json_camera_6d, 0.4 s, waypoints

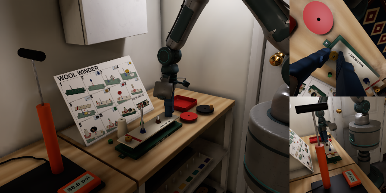R 104 74 1035, 1 96 26, -24 26 -94, 23. Base. Camera 517, -6 -93 -37
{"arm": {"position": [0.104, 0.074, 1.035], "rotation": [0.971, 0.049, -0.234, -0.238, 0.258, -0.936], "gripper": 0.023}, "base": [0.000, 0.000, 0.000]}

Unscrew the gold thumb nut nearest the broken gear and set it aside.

{"arm": {"position": [0.115, 0.072, 1.037], "rotation": [0.764, -0.277, 0.582, 0.632, 0.141, -0.762], "gripper": 0.012}, "base": [0.000, 0.000, 0.000]}
